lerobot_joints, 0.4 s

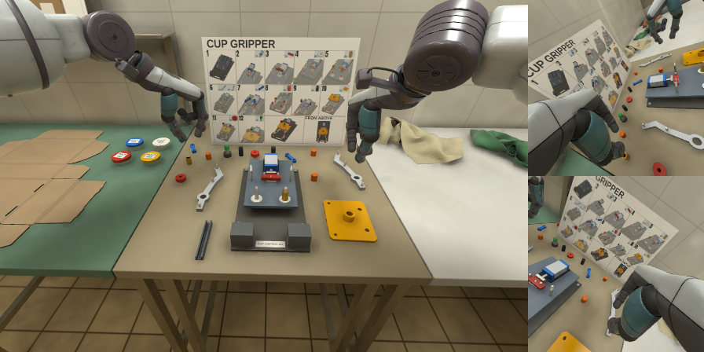R joints 152 56 -108 118 72 -66 62, 743 -193 114, 0 0 -100, 100 9 0, 10, tips 21 37 153, 23 80 155, 9 55 93. L joints -33 129 70 92 111 -50 -13, 834 207 104, 0 0 -100, -65 76 0, 9, tips 22 -37 152, 24 -79 154, 9 -54 92. Torso joints 278. Base. Camera 266 2 392, 80 2 -60, 2 -100 0
{"right_j1.pos": 151.6, "right_j2.pos": 55.6, "right_j3.pos": -107.9, "right_j4.pos": 117.6, "right_j5.pos": 71.7, "right_j6.pos": -66.4, "right_j7.pos": 62.0, "right_grip.pos": 8, "right_thumb_x.pos": 20.7, "right_thumb_y.pos": 37.1, "right_thumb_z.pos": 152.8, "right_index_x.pos": 23.1, "right_index_y.pos": 79.7, "right_index_z.pos": 155.2, "right_middle_x.pos": 8.8, "right_middle_y.pos": 54.5, "right_middle_z.pos": 92.8, "left_j1.pos": -32.5, "left_j2.pos": 129.3, "left_j3.pos": 70.5, "left_j4.pos": 92.5, "left_j5.pos": 111.1, "left_j6.pos": -50.4, "left_j7.pos": -13.2, "left_grip.pos": 8, "left_thumb_x.pos": 21.6, "left_thumb_y.pos": -36.9, "left_thumb_z.pos": 152.5, "left_index_x.pos": 23.5, "left_index_y.pos": -79.1, "left_index_z.pos": 154.1, "left_middle_x.pos": 8.9, "left_middle_y.pos": -54.2, "left_middle_z.pos": 92.2, "t1.pos": 278.4, "forward.pos": 0.0, "left.pos": 0.0, "turn_left.pos": 0.0}

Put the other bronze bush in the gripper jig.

{"right_j1.pos": 151.6, "right_j2.pos": 55.6, "right_j3.pos": -107.9, "right_j4.pos": 117.6, "right_j5.pos": 71.7, "right_j6.pos": -66.4, "right_j7.pos": 62.0, "right_grip.pos": 8, "right_thumb_x.pos": 20.8, "right_thumb_y.pos": 36.9, "right_thumb_z.pos": 152.9, "right_index_x.pos": 22.9, "right_index_y.pos": 79.6, "right_index_z.pos": 155.1, "right_middle_x.pos": 8.0, "right_middle_y.pos": 54.3, "right_middle_z.pos": 92.8, "left_j1.pos": -32.7, "left_j2.pos": 128.7, "left_j3.pos": 67.7, "left_j4.pos": 92.3, "left_j5.pos": 107.4, "left_j6.pos": -47.2, "left_j7.pos": -7.3, "left_grip.pos": 11, "left_thumb_x.pos": 21.0, "left_thumb_y.pos": -34.9, "left_thumb_z.pos": 153.2, "left_index_x.pos": 23.3, "left_index_y.pos": -81.5, "left_index_z.pos": 154.5, "left_middle_x.pos": 8.4, "left_middle_y.pos": -54.1, "left_middle_z.pos": 92.7, "t1.pos": 278.4, "forward.pos": 0.0, "left.pos": 0.0, "turn_left.pos": 0.0}
